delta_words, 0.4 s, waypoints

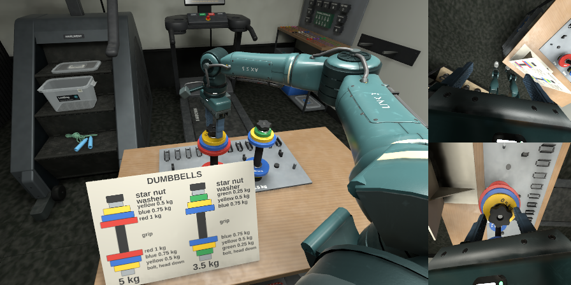R 0 386 553, -1 100 1, -45 -1 89, 60. L -451 161 225, 0 100 0, 81 0 59, 110. Base. Head -36 39. Camera 657, 0 63 78, 100 0 0

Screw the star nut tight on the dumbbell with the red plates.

R away 1 ccw 40 L right 0 B500500500
